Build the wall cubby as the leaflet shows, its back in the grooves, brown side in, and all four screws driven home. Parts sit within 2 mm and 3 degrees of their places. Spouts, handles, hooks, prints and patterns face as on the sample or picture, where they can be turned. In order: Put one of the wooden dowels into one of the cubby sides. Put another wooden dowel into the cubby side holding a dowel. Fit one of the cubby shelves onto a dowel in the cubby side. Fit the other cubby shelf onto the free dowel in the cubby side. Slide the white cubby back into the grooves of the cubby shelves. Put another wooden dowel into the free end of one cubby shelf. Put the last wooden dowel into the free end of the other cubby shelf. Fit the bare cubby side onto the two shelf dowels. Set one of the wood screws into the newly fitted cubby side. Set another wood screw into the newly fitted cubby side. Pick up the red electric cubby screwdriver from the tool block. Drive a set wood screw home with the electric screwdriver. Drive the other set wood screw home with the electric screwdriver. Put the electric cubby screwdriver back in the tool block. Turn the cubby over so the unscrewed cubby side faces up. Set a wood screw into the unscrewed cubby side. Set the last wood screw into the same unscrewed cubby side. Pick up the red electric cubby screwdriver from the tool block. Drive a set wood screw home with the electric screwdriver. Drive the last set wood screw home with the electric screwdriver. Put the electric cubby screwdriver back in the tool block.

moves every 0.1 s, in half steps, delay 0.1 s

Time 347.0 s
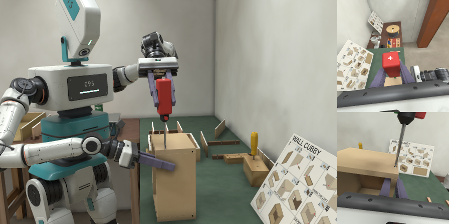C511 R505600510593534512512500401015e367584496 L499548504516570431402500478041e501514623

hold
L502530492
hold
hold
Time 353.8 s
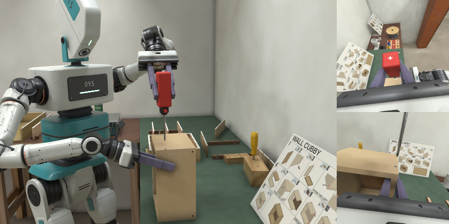C511 R505600510593534512512500401015e367585496 L499542505515570430402500479041e500512624

L499482574e522480572
L499486588499496498500e521482581
L498490598499494498500e521490589
L498496605500494500500e519498594
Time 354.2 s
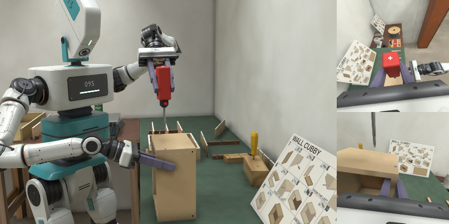C511 R505600510593534512513500401015e367584496 L499539522518568429403501477041e504509638

L499504603501494502500e515502590
L498508594501492502500
L497510578502492503500
L495510560502494503500
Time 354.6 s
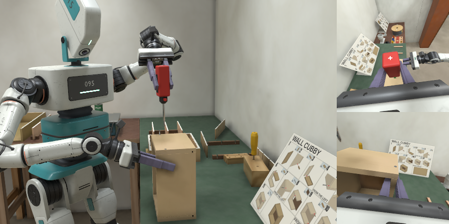C511 R505600510593534512513500401015e367584496 L498540543521568430404500471041e507509658

L496508538504496502500
L498504520
L498502508
hold
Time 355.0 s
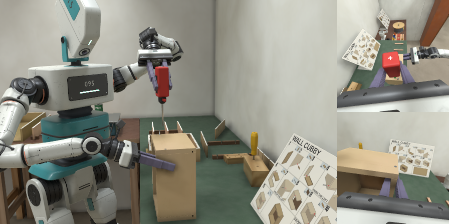C511 R505600510593534512513500401015e367584496 L497541550522569431405499469041e507510665

hold
L500498500
hold
L494502499
L488506496
L485510495
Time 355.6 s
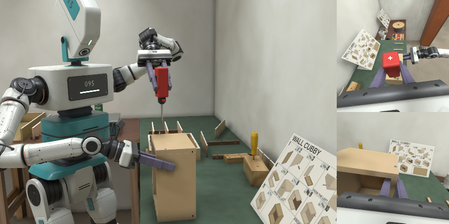C511 R505600510593534512513500401015e367584496 L496542550522570431405499469041e507510665

L488510496
L493512497
L497512499
L499510498
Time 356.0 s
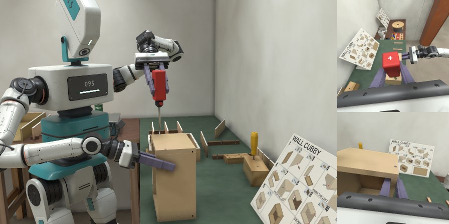C511 R505600510593534512513500401015e367584496 L494544549522569431405499469041e508510664

L502510499
L502512499
L502514499
hold
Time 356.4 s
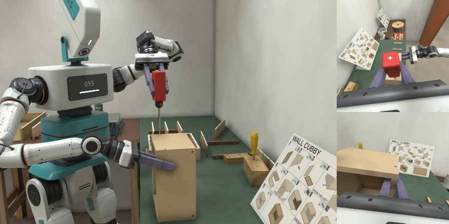C511 R505600510593534512513500401015e367584496 L494545549522569431405499469041e508511664

hold
hold
hold
L502512499
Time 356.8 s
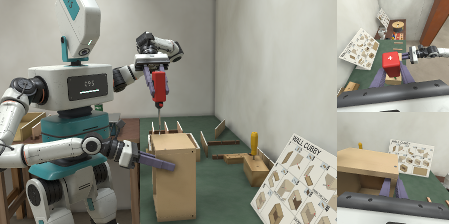C511 R505600510593534512512500401015e367584496 L494545549522569431405499469041e508511664

L501516497
hold
hold
hold
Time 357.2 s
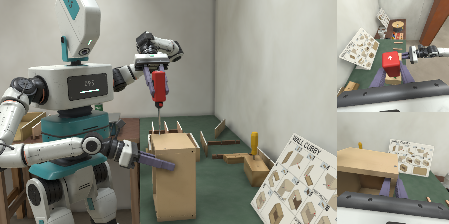C511 R505600510593534512512500401015e367584496 L494546549522569431405499469041e508511664

hold
hold
hold
L501516497498500501500
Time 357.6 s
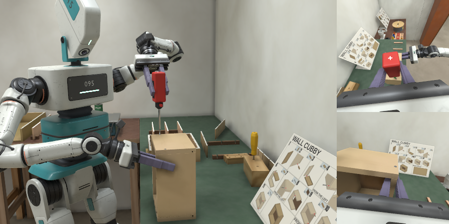C511 R505600510593534512512500401015e367584496 L494546549522570432405499469041e508511663

hold
hold
hold
hold
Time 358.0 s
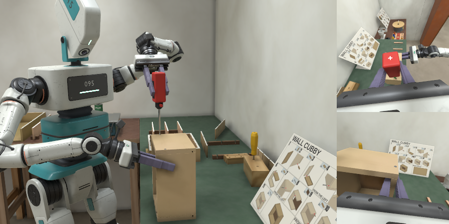C511 R505600510593534512512500401015e367584496 L494546549522569432405499468041e508511664

hold
L502518496
L501522494
L503526493
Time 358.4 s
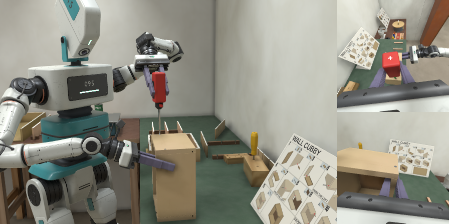C511 R505600510593534512512500401015e367584496 L494546549522569432405499468041e508511664

L503530493
hold
L503530493
hold
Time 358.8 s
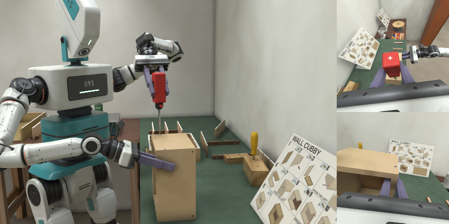C511 R505600510593534512512500401015e368584497 L494546549522570432405499468041e508511663

L503530493
hold
hold
hold
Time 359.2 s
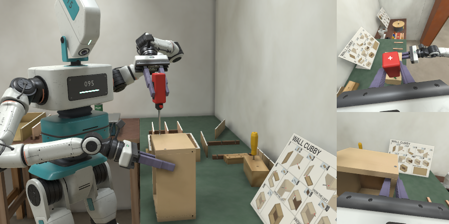C511 R505600510593534511512500401015e367584497 L494547549523570432405499468041e508511663

L503528493
L503528493
L503528493
L503528493
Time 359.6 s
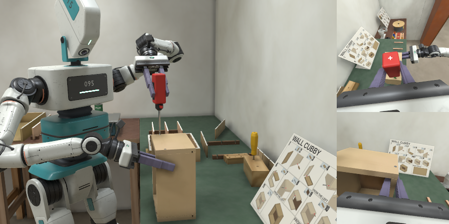C511 R505600510593534511512500401015e367584497 L494547549523570432405499468041e508512663

hold
L503528493
hold
hold
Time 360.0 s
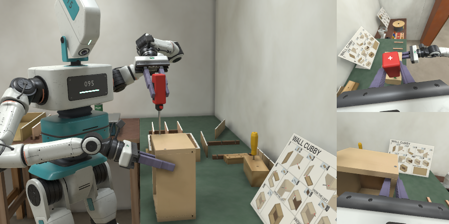C511 R505600510593534511512500401015e367584497 L494548549523570432405499468041e508512663

L503528493
hold
hold
hold
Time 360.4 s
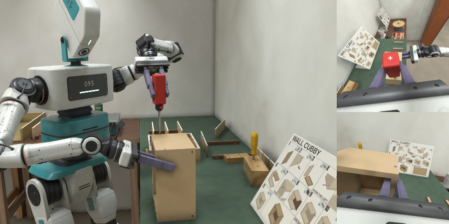C511 R505600510593534511512500401015e367584497 L494548549523570432405499468041e508512663

L503526493
hold
L503526493
hold
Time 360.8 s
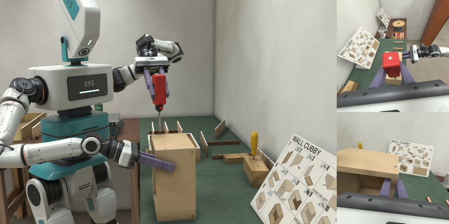C511 R505600510593534511512500401015e367584497 L494548549523570432405499468041e508512663

hold
L501526494
L501528494
L503530493
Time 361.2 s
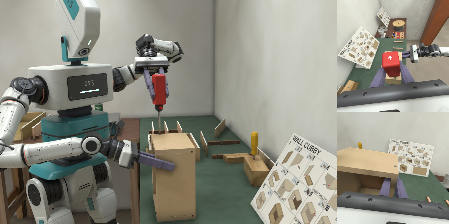C511 R505600510593534511512500401015e367584497 L494548549523570432405499468041e508512663

hold
hold
L503530493
hold
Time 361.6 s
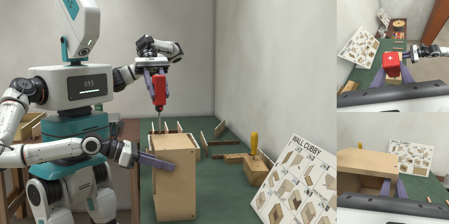C511 R505600510593534511512500401015e367584497 L494549549523570432405499468041e508512663

hold
hold
L503530493
hold
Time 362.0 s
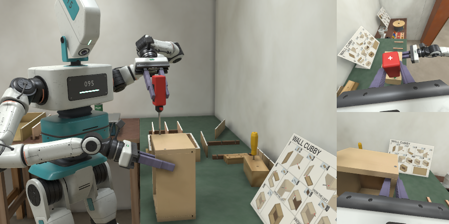C511 R505600510593534511512500401015e367585497 L494549549523570432405499467041e508512663

hold
L503530493
hold
hold
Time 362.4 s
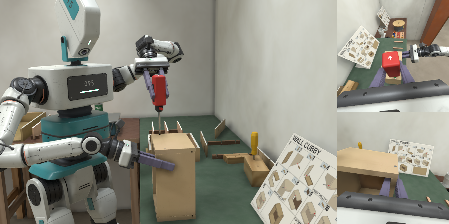C511 R505600510593534511512500401015e367585497 L494549549523570432405499467041e508512663

L503530493
hold
hold
hold
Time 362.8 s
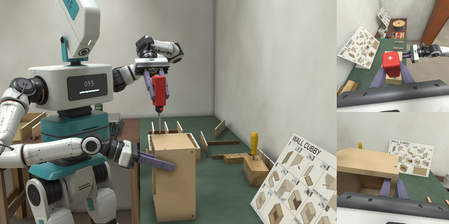C511 R505600510593534511512500401015e367585497 L494549549523570432405499467041e509512663

hold
L501530494
hold
hold
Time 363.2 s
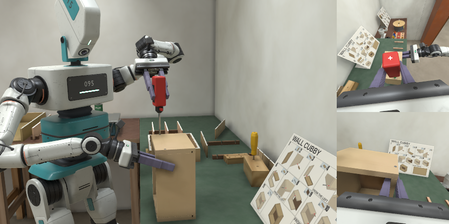C511 R505600510593534511512500401015e367585497 L494550549523570432406499467041e509512663

hold
L503530493
hold
hold
hold
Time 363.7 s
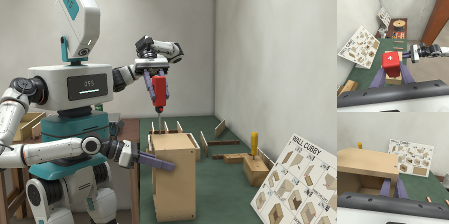C511 R505600510593534511512500401015e367585497 L494550549523569432406499467041e509512663

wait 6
L500518496
L499504498e497498507
L499484498
L500464500
L498456501
